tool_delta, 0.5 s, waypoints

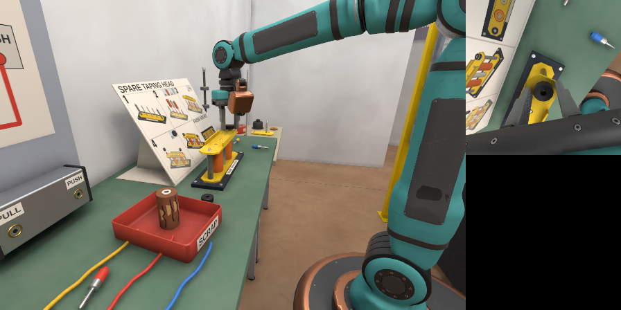R -10 187 793, 0 100 0, 91 0 42, 38. Camera 303, 0 35 94, 100 0 0

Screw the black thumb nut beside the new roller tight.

R500500499500500504462
